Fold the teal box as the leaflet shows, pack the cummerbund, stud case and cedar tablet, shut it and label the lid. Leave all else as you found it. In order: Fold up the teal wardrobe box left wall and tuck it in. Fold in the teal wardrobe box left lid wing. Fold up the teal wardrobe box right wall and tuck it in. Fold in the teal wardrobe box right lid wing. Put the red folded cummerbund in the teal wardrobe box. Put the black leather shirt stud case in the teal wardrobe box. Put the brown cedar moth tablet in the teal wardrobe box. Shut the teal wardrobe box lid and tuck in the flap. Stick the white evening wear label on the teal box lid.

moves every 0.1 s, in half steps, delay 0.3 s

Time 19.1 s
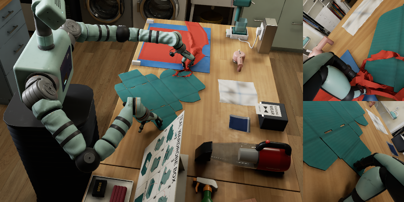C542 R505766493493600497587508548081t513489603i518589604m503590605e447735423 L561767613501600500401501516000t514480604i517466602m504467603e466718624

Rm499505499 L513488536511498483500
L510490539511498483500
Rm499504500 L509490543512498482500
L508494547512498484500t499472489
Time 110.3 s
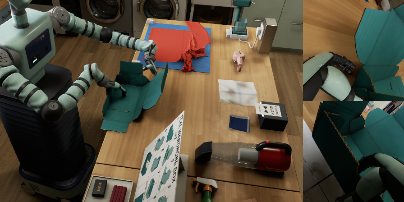C542 R460767551503600500599497512063t513503605i518577605m503580604e401728481 L500759578446513417430439536070t512503605i518421606m503420605e439737653

hold
R498498499500500500500
Lt502498500
hold
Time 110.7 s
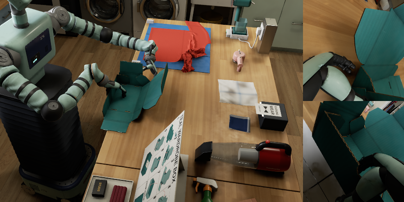C542 R460767551503600500599497511063t513503605i518577605m503580604e401728481 L500759578446513417430439536070t512502604i518421606m503420605e439737653

hold
hold
R493506499501500506500 L499498492495510503500
R490512500500498510500 L503500487489520507500
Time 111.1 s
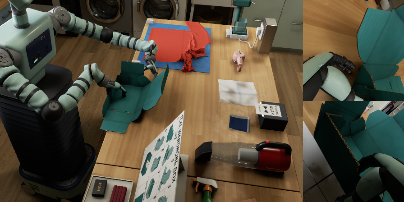C542 R461767550504600500599496511061t513503605i518576605m503578605e401728481 L500759578446513417430438536068t513501604i518421606m503420605e439737653

R491514498 L504500482486524512500
L501500483486526512500
L485492490490520503500e514496457
L470484496495510493500e484522510
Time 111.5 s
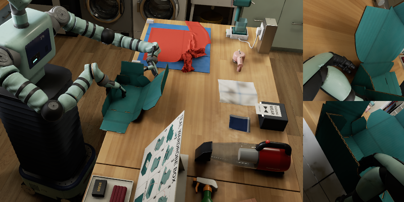C542 R460767551502600500599498512064t513503605i517578605m503581604e401728481 L500759577435503424439438549068t513501604i518421606m503420605e444735643

R493514499499500507500 L476486501t500500499
L489492501
Lt500501500m500501500
Li499501500m500502500
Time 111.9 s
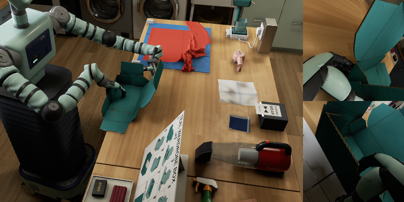C542 R460767551502600500599498512064t513503605i517578605m503581604e401728481 L496757576428500430443442558069t513500604i518419606m503419605e444736641

R496514499 L497496498501502498500t500501501
R500514497 L492488497499504489500i500501500m500502500
R502514497 L488480496499506479500m501503500
R505514497 L477480497501500483500m501503500
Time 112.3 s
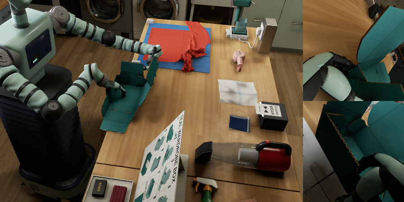C542 R460767551502600500599498512063t513503605i517578605m503580604e401728481 L496757576428500431444442558070t513501604i517420606m503419605e444736641

R507514495 L469486501503492490500
L476492501501492496500
Lm500505500
Lm500508501
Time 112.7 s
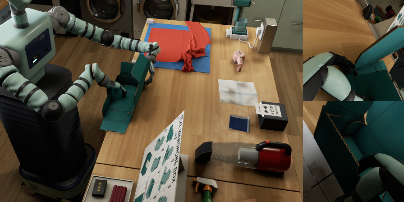C542 R461767550502600501599498512059t513503605i518574605m503576604e402728481 L492754576429510430436449557070t513502605i518421606m504418605e439739648

Lt500499500m500509501
L497498495502498501500m500509501
L492498491507488498500m500510501
L487496487509478495500
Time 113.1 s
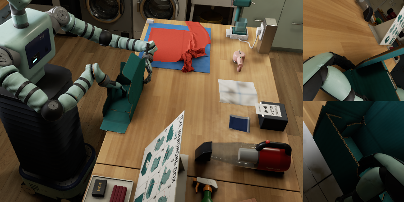C542 R462767550502600501599498512058t513503605i518573605m504575604e402728481 L491754576430510429435449556071t512502605i518421606m504416605e438740649

L486496486511472493500m499510500
L486496486512472492500t501499500m499510500
L487498487511472489500m500510500
L488500486510474485500m500511500
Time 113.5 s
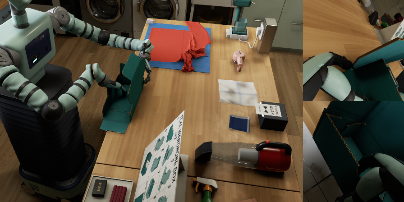C542 R462767550502600501599498512058t513503605i518573605m503575604e402728481 L490754574443518420425449542070t513501605i518421606m504418605e433743656

L488502486506478479500
L490506487505482474500t499499500
L492508488501488470500
L495508491498494470500t496499500
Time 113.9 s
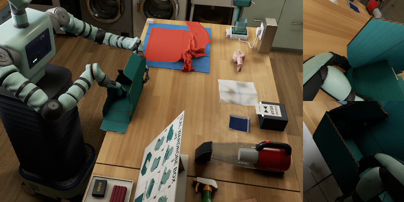C542 R462767550502600501599498512058t513503605i518573605m503575604e402728481 L489754573462530412413457523069t515501604i518421606m503420605e427745661

L496508492499498482500t495499500
L497506495501498493500t493499500
Lt491498500m501505500
Lt490498500
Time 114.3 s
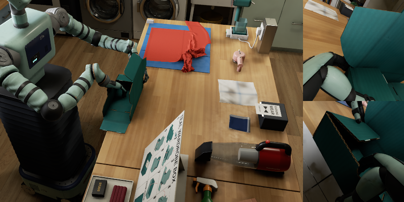C542 R461767550502600501599498512058t513503605i518573605m503575604e402728481 L488755572473535410405474518068t518502604i518421606m503423605e422749661

L499504494502500501500t489498500m501504500
L504500495503498512500t488498500
L507498498504498521500t488498500m500503500
L506500499503498515500t489497500
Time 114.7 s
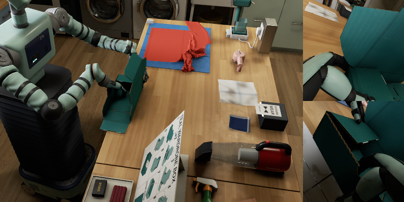C542 R461767550502600501599498512058t513503605i518573605m503575604e402728481 L488755572473535410405474518068t518502604i518421606m504423605e422749661

Lm500502500
L498504499501498493500m500501500
L497506498500498484500t494495499
L497508498500500484500m499500500
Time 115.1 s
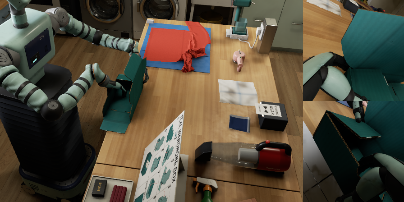C542 R461767550502600501599498512059t513503605i518573605m504575604e402728481 L489754572471534410408464516069t511503605i518421606m504423605e425747662

L498508499500500487500t494496499m500499500
L498508499500500490500
hold
Lm500499500
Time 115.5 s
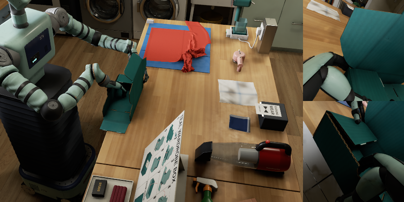C542 R461767550502600501599498512059t513503605i518573605m504575604e402728481 L489755572475535410405473516068t514502604i518421606m503422605e422749662

hold
L502506497502500501500t490497500m500499500
L504504498501502508500
L507502498502502514500t489497500
L508500499504502518500e517490495
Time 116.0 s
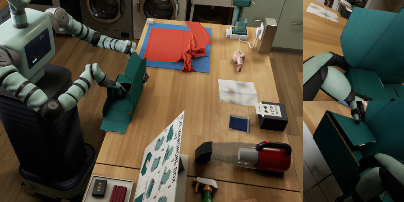C542 R461767550502600501599498512059t513503605i518574605m504576604e402728481 L488755572475535410405475516068t514501604i518421606m504421605e422749662

L507498501501506521500
L509498502499512524500t494496500
L510498503497514523500t497496500
L508498503498510516500t499496500
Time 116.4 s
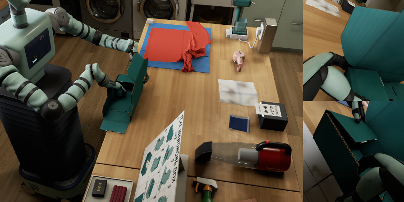C542 R461767550502600501599498512059t513503605i518574605m504576604e402728481 L489754572469533411409463518069t509502604i518421606m504419605e426746661

Lt501495500m499502500
Lt502496500
Lt503496501
Lt503497501
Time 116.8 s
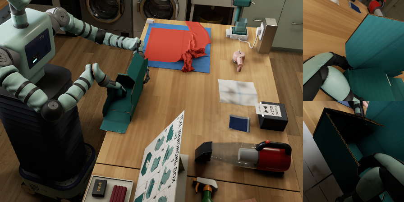C542 R461767550502600501599498512059t513503605i518573605m504575604e402728481 L490753573457526413417451526069t506501604i518421606m504419605e430743660

Lt504498501m499503500
L500500497500498497500
L497502495503492490500t503499500
L494502495506488482500t503499500
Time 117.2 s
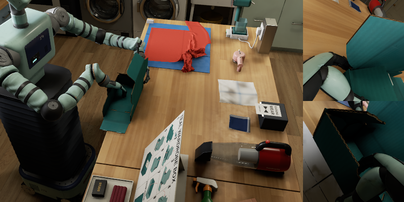C542 R461767550502600501599498512059t513503605i518573605m504575604e402728481 L490753573457526413417451526067t509499604i518421606m504419605e430743660

L492504497505488478500
L494506495500490477500
L494506495499494476500t498500500
L494506495500496477500t497501500
